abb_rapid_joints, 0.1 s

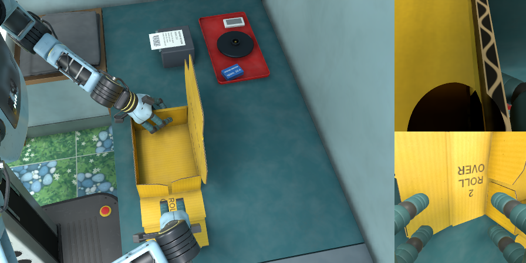R joints -8 45 -3 110 74 -83 -70, 380 -252 100, 5 52 -85, 8 85 52, 57, tips 18 -37 131, 19 37 131, -19 37 131, -19 -37 131. L joints 4 30 -53 111 -13 -66 -33, 426 101 35, 64 -4 -77, 10 99 4, 4, tips 19 10 128, 19 -9 127, -19 -9 128, -19 11 130. Torso joints 774. Base. Camera 346 -615 1022, 14 54 -83, 97 -26 -1
T_ROB_R: MoveAbsJ [-7.9,45.4,-3.0,109.7,73.5,-82.7,-69.6], vmax, fine, tool0;
T_ROB_R: g_MoveTo 57.4;
T_ROB_R: Set_thumb [18.3,-36.9,130.6];
T_ROB_R: Set_index [18.6,36.7,130.8];
T_ROB_R: Set_middle [-18.6,36.5,130.8];
T_ROB_R: Set_ring [-18.6,-36.7,130.9];
T_ROB_L: MoveAbsJ [3.9,29.9,-52.6,111.2,-12.8,-66.0,-33.4], vmax, fine, tool0;
T_ROB_L: g_MoveTo 3.5;
T_ROB_L: Set_thumb [18.7,10.3,128.5];
T_ROB_L: Set_index [18.6,-9.4,127.4];
T_ROB_L: Set_middle [-18.6,-8.7,128.3];
T_ROB_L: Set_ring [-18.6,10.9,129.5];
Set_torso [773.6];
Set_base [0.0,0.0,0.0];

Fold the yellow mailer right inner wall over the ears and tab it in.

T_ROB_R: MoveAbsJ [-9.8,42.5,0.7,95.3,83.2,-80.1,-87.4], vmax, fine, tool0;
T_ROB_R: g_MoveTo 57.8;
T_ROB_R: Set_thumb [18.4,-36.8,130.6];
T_ROB_R: Set_index [18.6,36.4,130.6];
T_ROB_R: Set_middle [-18.6,36.8,130.8];
T_ROB_R: Set_ring [-18.6,-37.0,130.7];
T_ROB_L: MoveAbsJ [2.7,29.6,-53.4,109.1,-17.7,-62.8,-30.5], vmax, fine, tool0;
T_ROB_L: g_MoveTo 0.0;
T_ROB_L: Set_thumb [18.7,-4.1,121.1];
T_ROB_L: Set_index [18.6,9.5,116.4];
T_ROB_L: Set_middle [-18.6,13.8,114.6];
T_ROB_L: Set_ring [-18.6,-16.0,113.8];
Set_torso [772.6];
Set_base [0.0,-0.1,0.0];
